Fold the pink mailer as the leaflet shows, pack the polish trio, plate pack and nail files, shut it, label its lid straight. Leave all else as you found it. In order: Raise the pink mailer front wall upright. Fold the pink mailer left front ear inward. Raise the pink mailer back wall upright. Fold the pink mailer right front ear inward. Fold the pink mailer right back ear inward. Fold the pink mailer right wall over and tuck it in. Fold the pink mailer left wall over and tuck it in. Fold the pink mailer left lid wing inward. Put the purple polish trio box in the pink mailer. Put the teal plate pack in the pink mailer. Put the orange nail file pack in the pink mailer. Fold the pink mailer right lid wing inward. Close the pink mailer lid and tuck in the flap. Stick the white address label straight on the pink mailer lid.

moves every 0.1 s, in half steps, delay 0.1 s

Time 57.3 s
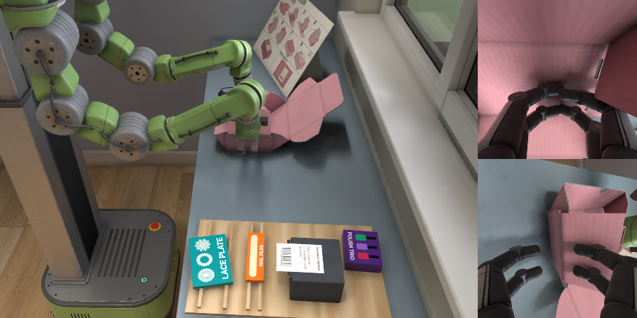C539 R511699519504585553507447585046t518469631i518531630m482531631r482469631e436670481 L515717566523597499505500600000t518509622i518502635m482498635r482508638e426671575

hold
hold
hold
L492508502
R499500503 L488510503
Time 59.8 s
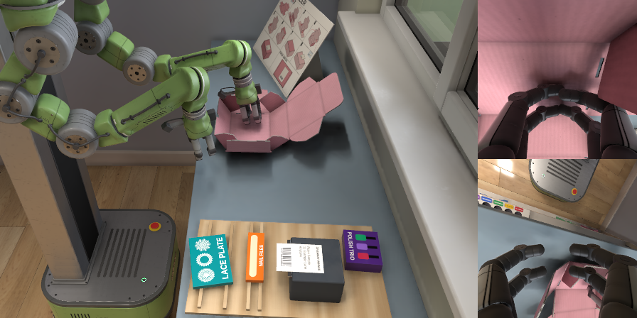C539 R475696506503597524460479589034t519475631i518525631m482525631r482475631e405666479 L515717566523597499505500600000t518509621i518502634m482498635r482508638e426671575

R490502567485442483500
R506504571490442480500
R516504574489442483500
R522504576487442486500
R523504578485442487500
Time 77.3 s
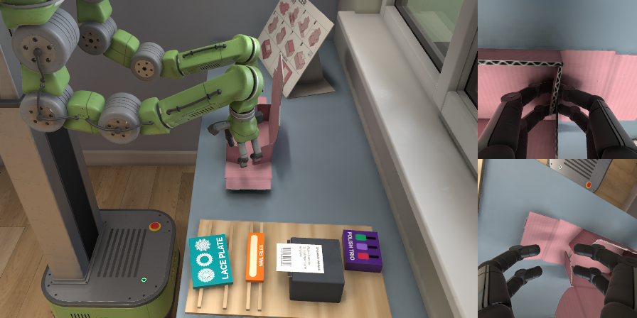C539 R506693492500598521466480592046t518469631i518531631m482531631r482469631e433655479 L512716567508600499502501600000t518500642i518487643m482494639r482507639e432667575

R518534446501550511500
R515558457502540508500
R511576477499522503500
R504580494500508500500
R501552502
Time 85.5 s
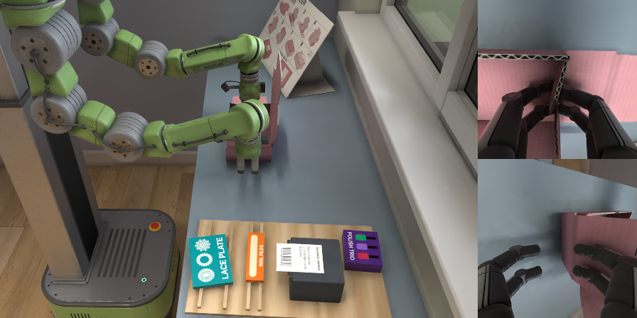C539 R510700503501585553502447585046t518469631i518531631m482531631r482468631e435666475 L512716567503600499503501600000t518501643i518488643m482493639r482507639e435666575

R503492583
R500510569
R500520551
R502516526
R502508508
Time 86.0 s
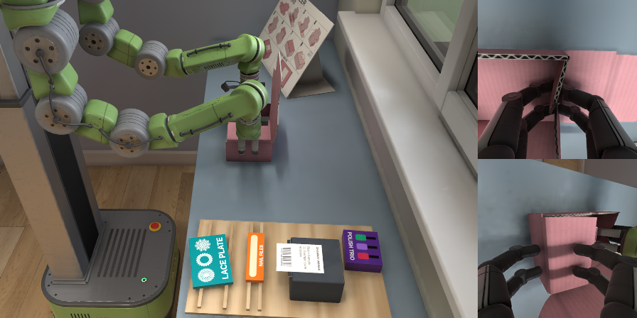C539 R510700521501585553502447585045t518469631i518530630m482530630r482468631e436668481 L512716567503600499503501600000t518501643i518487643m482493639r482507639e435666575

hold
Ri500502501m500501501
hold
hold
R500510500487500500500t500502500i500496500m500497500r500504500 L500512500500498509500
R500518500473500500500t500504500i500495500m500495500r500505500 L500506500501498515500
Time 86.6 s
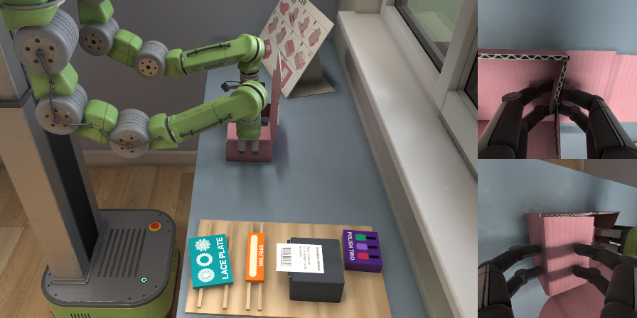C539 R510700521501585553502447585046t518469631i518531631m482531630r482468631e436668482 L512716567503600499503501600000t518501643i518487643m482493639r482507639e435666575

R500522500467500501500t500505500r500505500 L500502500500500513500
R500524500466500499500t500501500i500495500m500495500r500505500 L500500500
R503526496469502486500t500503499i500494498m500495498r500505498 Li500515494
R506524495472502474500i500496498
R508524494474504466500t500504498i500495498m500496498r500504498
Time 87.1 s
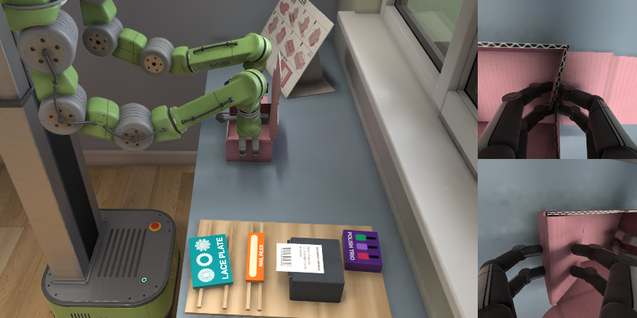C539 R511707520505596528501472596037t518473631i518526630m482525630r482475630e436667486 L513715567495600499502501600000t518501643i518487644m482493639r482507639e439663574

R511522495476504460500t500503499r500504499
R515520495478506455500i500496500m500497500
R515514495482506453500t500502500i500496500m500497500r500503500
R514508493487506455500t500503500i500495500m500497500r500503500
R513502491491504458500t500504499i500494499m500496499r500504499
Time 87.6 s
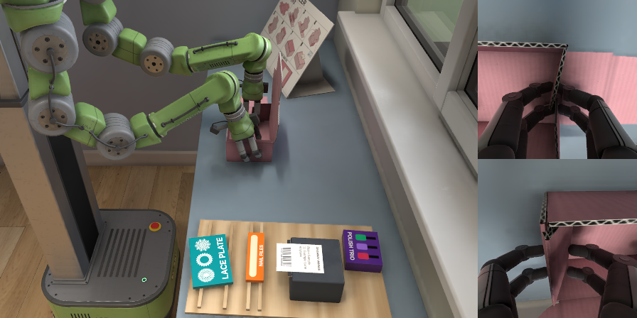C539 R516712518541591506500494600029t518477629i518523629m482521629r482480628e421675487 L513715567495600499502501600000t518501643i518487644m482493639r482507639e439663574

R512498492492504461500t500504499i500493498m500495499r500505499
R510498493495504467500t500504500i500491498m500495499r500506499
R507498496497502481500t500504499i500491497m500495498r500507498
R502500499499500494500t500505499i500489497m500495499r500507498
Rt500505498m500495498r500508496
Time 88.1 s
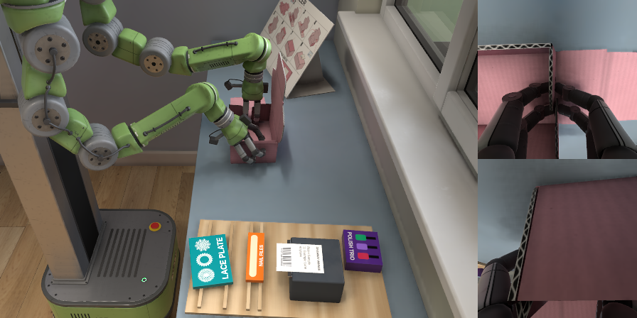C539 R520711516566575498502500600022t518482629i518520629m482514627r482484629e411680483 L513715567495600499502501600000t518501643i518487644m482493639r482507639e439663574

Rt500505498i500489496r500508496
R500498500499500498500t500505498i500489495m500495498r500508496
Rt500506498i500488495m500494498r500509496
Ri500488494m500493497r500509495
Ri500488494r500510495
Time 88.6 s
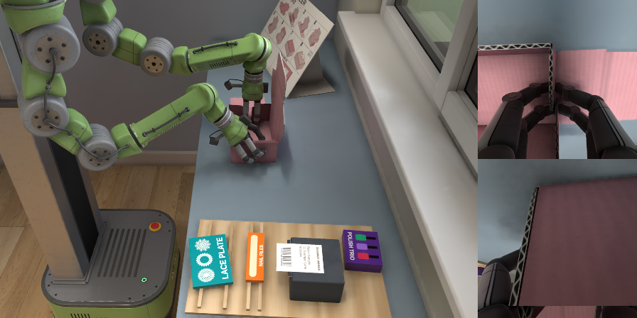C539 R520711516567574499502500600019t518483629i518518629m482513627r482485629e410680483 L513715567495600499502501600000t518501643i518487644m482493639r482507639e439663574

R498500501t500507497i500488494m500492496r500511494
R499500498500498500500i500487493m500491495
R501500493500492500500r500512493
R502498490500488500500t500507497i500486492m500490494r500512493
Ri500486491m500489493r500512493
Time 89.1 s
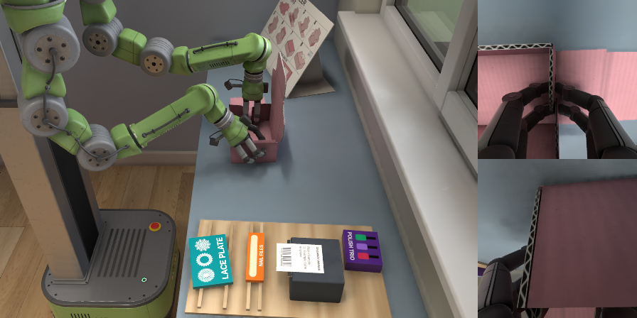C539 R520711515567574501499500600015t518485628i518516629m482513627r482487628e410680483 L513715567495600499502501600000t518501643i518487644m482493639r482507639e439663574

R500498496i500485491m500488493
Rt500506497i500484490m500487492r500513493
Rm500486491
Ri500483489r500514492
R497504499t500507497m500485490
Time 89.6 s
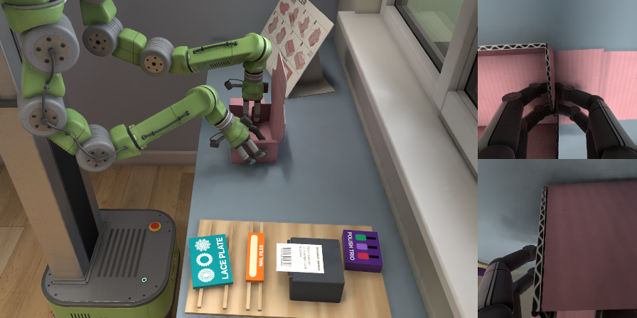C539 R520711515567574503496500600012t518487627i518515629m482512627r482487627e410680482 L513715567495600499502501600000t518501643i518487644m482493639r482507639e439663574

R497510499i500482488m500484489r500515491
R497514499m500484489r500516491
R498518501t500508497i500482488m500484489
R496526500t500508496m500483488r500517490
R494534501
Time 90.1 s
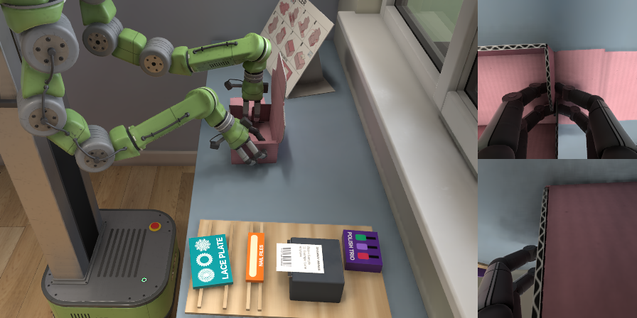C539 R520712514567574503496500600008t518488627i518512628m482511626r482488626e409681482 L513715567495600499502501600000t518501643i518487644m482493639r482507639e439663574

R494542501t500509495i500484489m500485491r500517490
R491546500i500485489m500485491r500518490
R491550500t500510495m500484491
Ri500484488m500484490r500519489
hold
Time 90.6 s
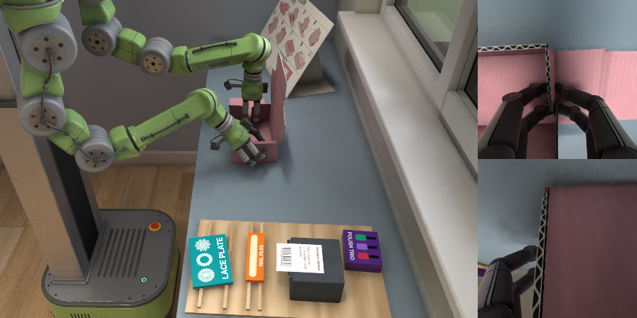C539 R521713514568574502496500600005t518488626i518509627m482510625r482488626e410681482 L512715567496600499502501600000t518501643i518487644m482493639r482507639e440663574

hold
hold
R489554501t500509495i500485489m500485491r500518490
R489558501t500506497i500489492m500489494r500514493
Rt500504498i500492494m500491496r500511495
Rt500503499i500494496m500493498r500510497
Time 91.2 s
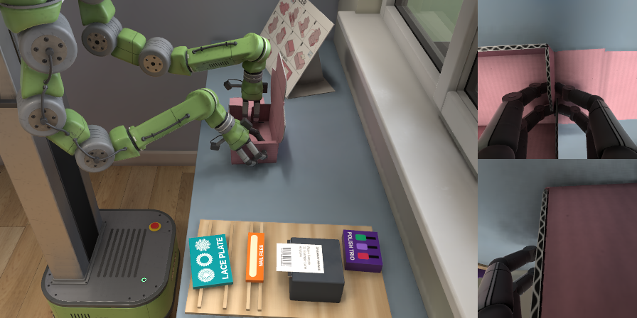C539 R521713514567574503496500600005t518488626i518509626m482510625r482488626e410681482 L512715567496600499502501600000t518501643i518487644m482493639r482507639e440663574

Rt500503499i500496497m500495498r500509497
Rt500503499i500497498m500496499r500508497
Rt500502499i500498499m500497499r500507497
hold
Rt500503499i500497498m500496498r500509496 Lt500492495i500512495m500512494r500488494
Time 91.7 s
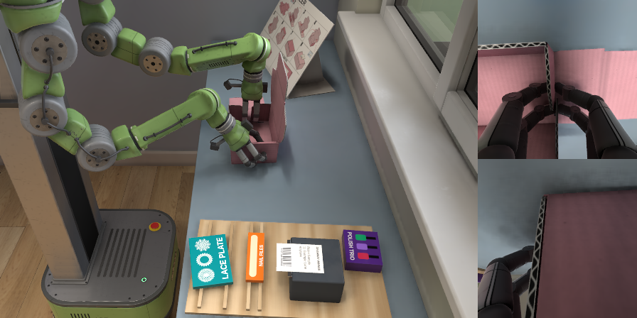C539 R520715515564577503496500600006t518486627i518508625m482509625r482487627e411681483 L512715567495600499502501600000t518501643i518487644m482493639r482507639e440663574

R495538498t500509495i500489493m500488493r500517490 Lt500497498i500505498m500505498r500495498
R495534498t500512493i500485490m500484490r500521487 Lt500501500i500500501m500499500r500501500
R495532498 Lt500501501i500499501m500499500r500501500
L500502500
Rm500484489r500521486 L502498499
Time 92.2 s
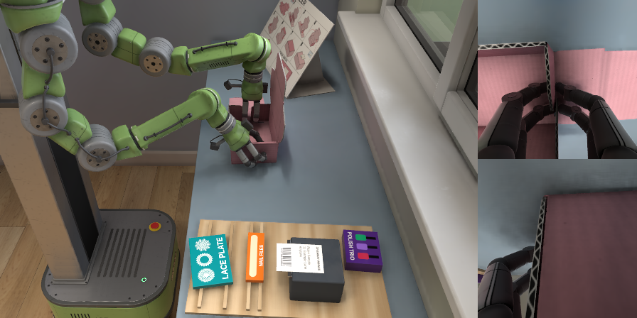C539 R520715515564577502496500600005t518487627i518508626m482509626r482487627e411681483 L512715567495600499502501600001t518503644i518485645m482492640r482509639e440663574

Ri500485489 L502492499t500511502i500492501m500499497r500500497
L502462499t500523504i500483502m500498495r500502495
L501430502t500521503i500486501m500497494r500502494
L502414504t500509501i500494500m500498497
R496532495 L501414511498500501500t500503499i500497498m500497499r500503499
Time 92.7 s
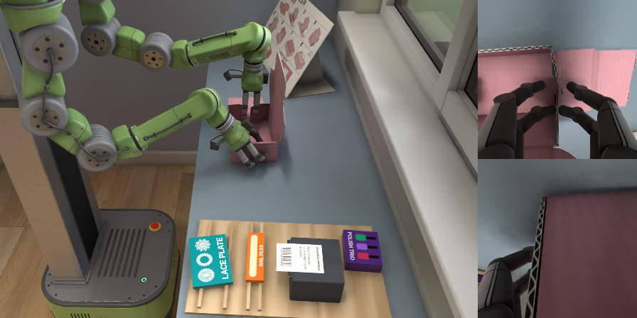C539 R520715515564577503496500600005t518487627i518508626m482509626r482487627e411681483 L512705567495600499502501600036t518524648i518472647m482490634r482510634e440659574

Re478508491 L495442549491496500500t501507497i500495496m500494499r500506499e495456522
L491478596483492497500t501512494i500492494m500490497r500510498
L491498618478492495500t500511494i500493494m500486498r500514498
L490508616477492494500t500507494i500496494m500484498r500516498
L490534594482494495500t500502494i500499494
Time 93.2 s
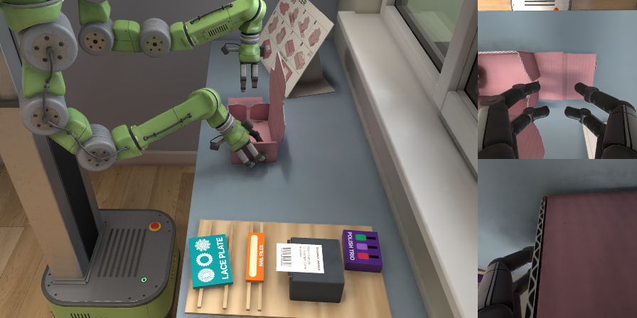C539 R520715515564577503496500600005t518487627i518508626m482509626r482487627e411680483 L510694588499599485497515599053t518535641i518466640m482478632r482522632e438651582

L494562565489496496500t500499494i500501494
L498580532t500497493i500502494
L502582508t500497495i500503495
L502554499t500497496
L501520497
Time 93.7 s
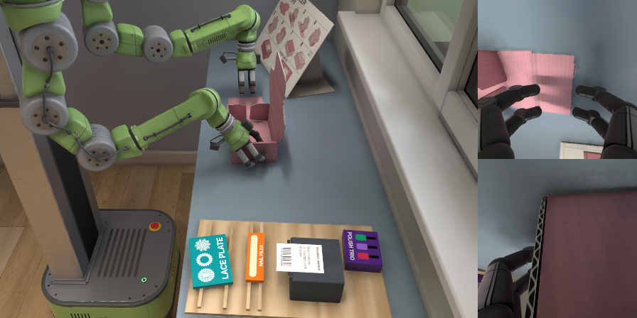C539 R520715515564577503496500600005t518487627i518508626m482509626r482487627e411680483 L509712600501597477495523597048t518532632i518468631m482469631r482531631e437659589

hold
L501500497500500500500
L501500497
hold
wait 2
L499516503489498501500
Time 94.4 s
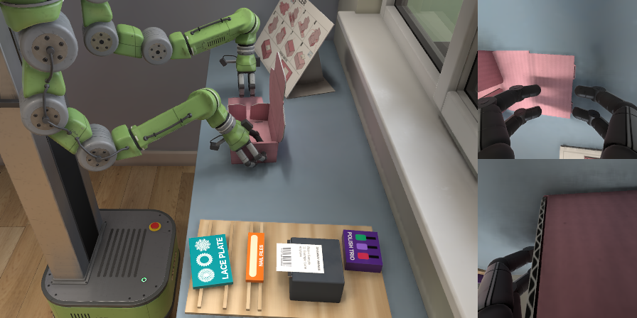C539 R520715515564577503496500600005t518487627i518508626m482509626r482487627e411680483 L509713600501597478495522597046t518531631i518469630m482469631r482531631e436661589

L495528504479496499500
L496526502484496499500
L500518496
L503510483
L502508472
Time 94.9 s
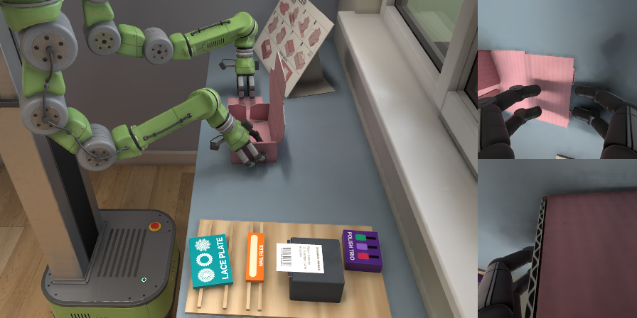C539 R520715515564577503496500600005t518487627i518508626m482509626r482487627e411680483 L509717600502595468493532595047t519532630i518469630m482469631r482531631e436662591

L501506475496502500500
L500506482t500499501i500503499m500503499r500494499
L500504487492500502500t500495500i500506498m500507498r500489498
L500500487492500502500t500492500i500509498m500509497r500485497
L500496487494500501500t500492499i500506498r500486497
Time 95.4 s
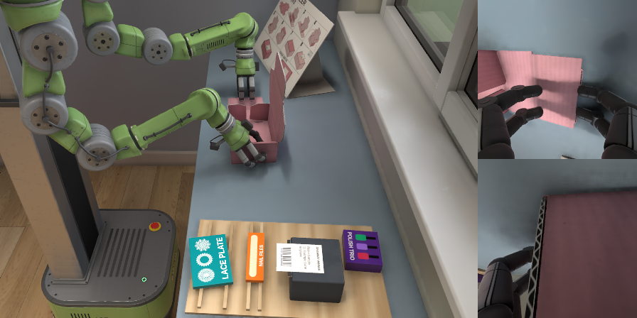C539 R520715515564577503496500600005t518487627i518508626m482509626r482487627e411680483 L509717598502594466493534594046t518535631i518473629m482473630r482536631e436662590

L502492486495500498500t500493499i500502500m500502500r500488498
L501488484t500495499i500497501m500497501r500491498
L500486482t500496500i500496502m500496502r500492499
L502482481i500496501m500496501r500493499
L504478480t500496500i500497501m500497501
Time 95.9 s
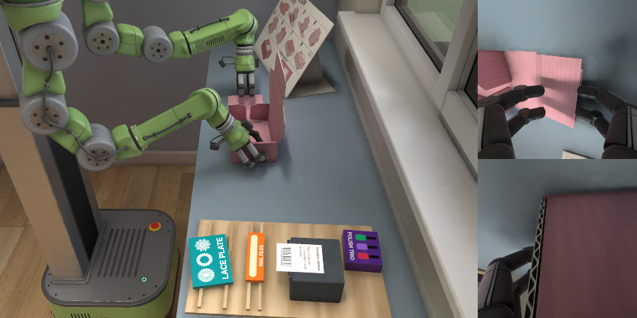C539 R520715515564577503496500600005t518487627i518508626m482509626r482487627e411681483 L508713597503594465493535593046t518536632i518474630m482474630r482536631e436660591

L502476477498502501500i500497500m500497500
L503476474r500494499
L502478472498500501500t501496499i500498500m500498500e501496493
L503480470500500500500t501495499i500501500m500501500r500492498e498498492
L502482468t501494499i500503499m500503499r500491498e499498489
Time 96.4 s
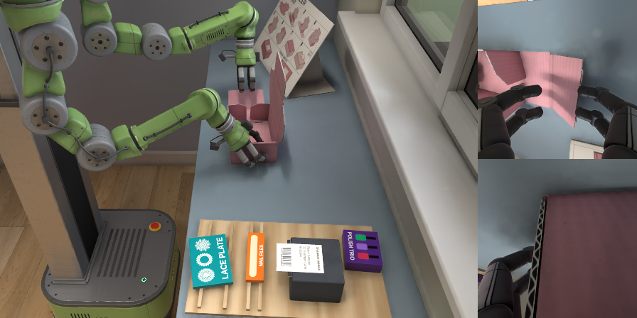C539 R520715515564577503496500600005t518487627i518508626m482509626r482487627e411681483 L509706594503594466493534594049t518536632i518471630m482471630r482535631e436657590

L502486468501500502500t500494499r500491498e499496489
L501492470t500495499
L501498479501502502500t500498499i500501500r500496500
L499508512505502502500t500499500i500499501m500499501r500499502
L497520544510500502500i500498501m500498501r500501502
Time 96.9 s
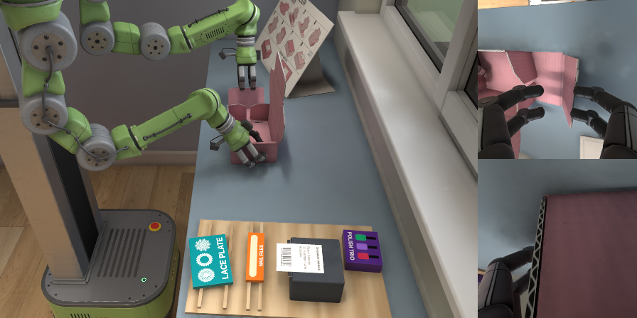C539 R520715515564577503496500600005t518487627i518508626m482509626r482487627e411680483 L509702589502595468494532595040t518529630i518473629m482474629r482528628e436656587

L498540555514500502500t500502501i500496502m500495502r500503502
L499554547514500502500i500496501m500496501r500503501
L500538527509500500500
hold
hold
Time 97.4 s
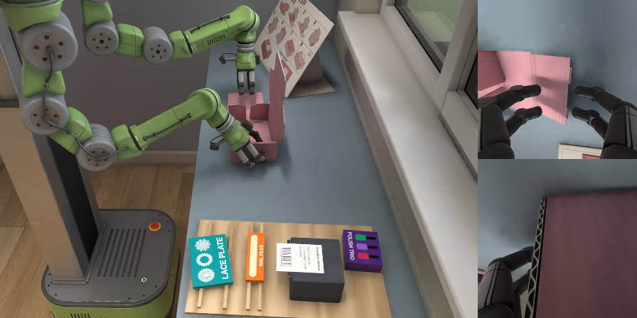C539 R520715515564577503496500600005t518487627i518508626m482509626r482487627e411680482 L509711600501597477493523597046t518531631i518469631m482469631r482530631e436660589

hold
hold
L501526493504500500500
L503546483507500501500
L503534470509500500500
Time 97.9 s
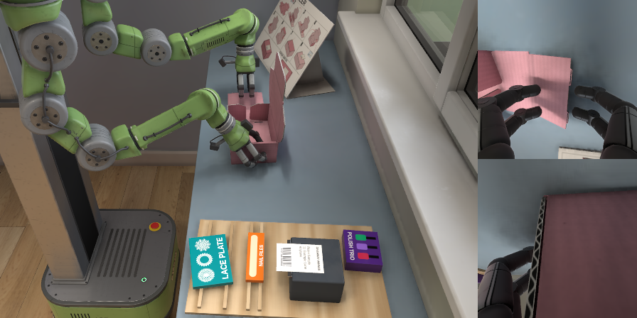C539 R520715515564577503496500600005t518487627i518508626m482509626r482487627e411680483 L508715599501598479493521598046t518531631i518469631m482469631r482531631e436662589

L505508460511500499500
L504490458513500500500
L503480461517500503500
L504484458526500503500
L505492455532500502500
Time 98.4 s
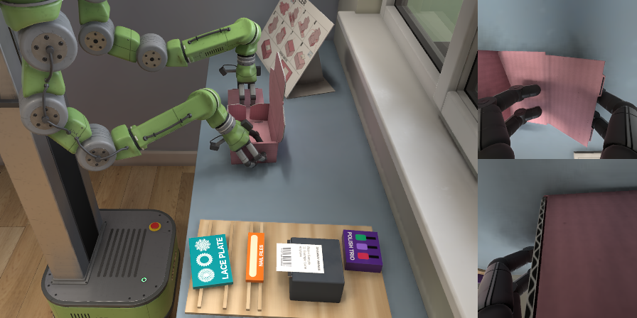C539 R520715515564577503496500600005t518487627i518508626m482509626r482487627e411680483 L509715590500600493493507600046t518531631i518469631m482469631r482531631e434663583

L504480458532500502500
L504464462528500502500
L505460460526500503500t500499499
L505460455521500503500
L505460451505500502500r500497499
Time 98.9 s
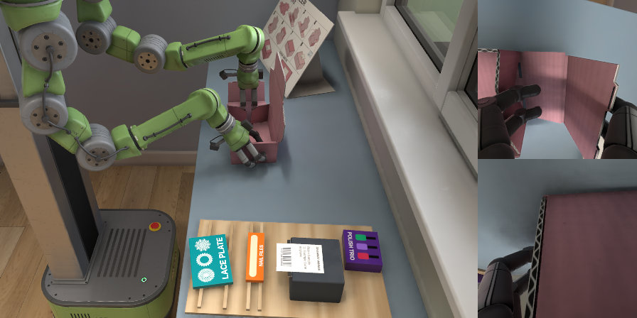C539 R520715515564577503495500600005t518487627i518508626m482509626r482487627e411680483 L510707580499598521493479598048t518532631i518469631m482469631r482533631e435661575

L506462448487500500500t501498499
L506466439463500498500t501497499
L505470428447500497500
L505474424444500499500t500498500r500498500
L508476429448500499500
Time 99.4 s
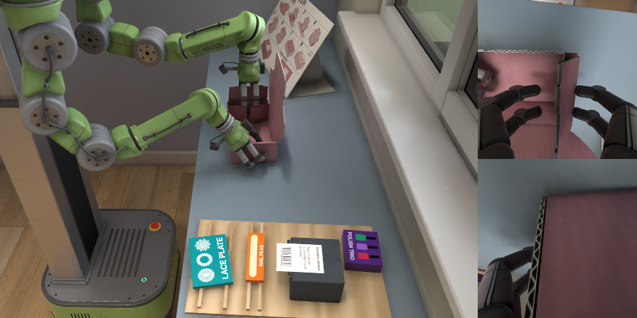C539 R520715515564577503496500600005t518487627i518508626m482509626r482487627e411680483 L511697562501600494493506600046t519531630i518469631m482469631r482530630e437654573

L507480454459500498500r500501500
L503482488465500497500
L498466532459500498500r500499500
L497448571452500497500t499500501e498488550
L494460601468500498500
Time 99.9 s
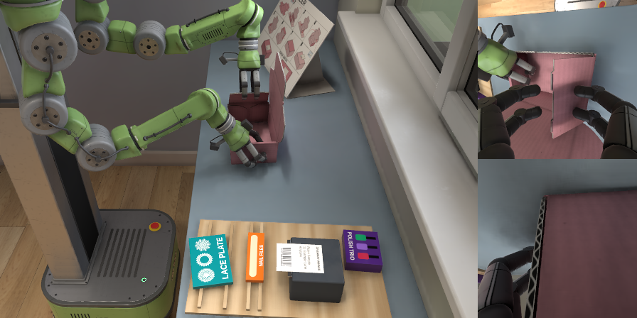C539 R520715515564577503495500600005t518487627i518508626m482509626r482487627e411680483 L511688558503589455493545589045t519530630i518469631m482469631r482531630e435651579

L494484616t499501501
L494506621t500501500
L494524619
L492542611
L495554598
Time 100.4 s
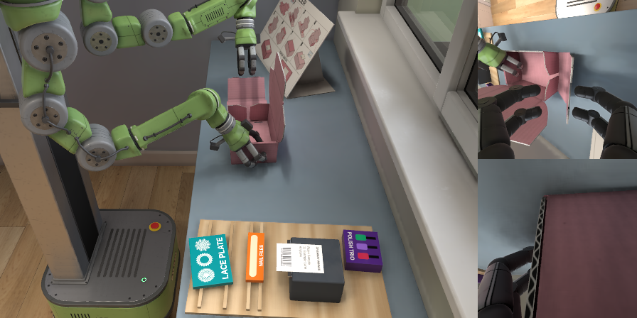C539 R520715515564577503495500600005t518487627i518508626m482509626r482487627e411680483 L509687590504584446494554584046t518531631i518469631m482469631r482531630e437647592

L497568575
L498574546
L501560493
L505538446
L507512419
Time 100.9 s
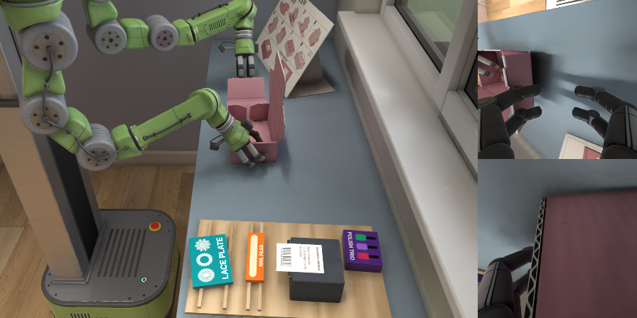C539 R520715515564577503495500600005t518487627i518508626m482509626r482487627e411680482 L508703600503584447494554584046t518531631i518469631m482469631r482531630e439654598

L507488410
L507474410
L508470412
L507478414
L508490416
